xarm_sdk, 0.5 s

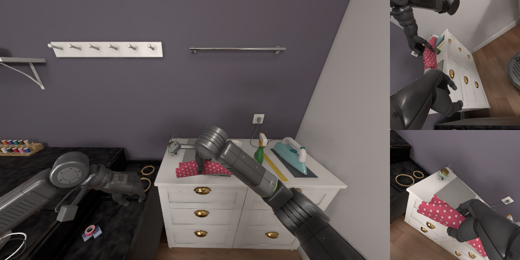R 505 1 440, 0 0 -100, 99 11 0, 25, tips 18 32 125, 21 72 126, 4 71 125, -13 68 122, -28 75 109. L 384 235 393, 16 5 -99, -32 95 0, 17, tips 15 -24 124, 15 -69 125, 6 -43 74, -10 -40 66, -22 -40 60. Base. Camera 93 6 821, 89 4 -45, 4 -100 0
right.set_servo_cartesian([504.6, 1.1, 440.0, 179.7, -0.2, 96.1])
right.set_gripper_position(223)
right.move_thumb(18.2, 31.6, 125.2)
right.move_index(21.0, 72.2, 125.5)
right.move_middle(3.8, 71.3, 125.1)
right.move_ring(-12.9, 68.2, 121.7)
right.move_little(-27.7, 74.9, 109.4)
left.set_servo_cartesian([383.5, 234.5, 393.2, -179.8, 9.9, -161.2])
left.set_gripper_position(150)
left.move_thumb(15.2, -24.1, 124.3)
left.move_index(15.0, -68.8, 125.1)
left.move_middle(6.3, -43.2, 74.2)
left.move_ring(-10.0, -40.3, 66.0)
left.move_little(-21.8, -39.5, 59.6)
base.move(0.0, 0.0, 0.0)

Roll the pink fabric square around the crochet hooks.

right.set_servo_cartesian([504.7, 0.8, 440.3, 179.7, -0.2, 96.1])
right.set_gripper_position(212)
right.move_thumb(18.1, 33.0, 124.8)
right.move_index(21.0, 71.7, 125.3)
right.move_middle(3.8, 70.9, 125.8)
right.move_ring(-12.9, 67.1, 121.7)
right.move_little(-27.1, 75.5, 109.7)
left.set_servo_cartesian([383.6, 234.2, 393.3, -179.8, 9.9, -161.2])
left.set_gripper_position(151)
left.move_thumb(15.3, -23.6, 124.2)
left.move_index(14.7, -69.1, 125.1)
left.move_middle(5.9, -43.4, 73.4)
left.move_ring(-10.0, -40.3, 65.7)
left.move_little(-21.1, -39.3, 58.9)
base.move(20.6, 1.9, -0.2)
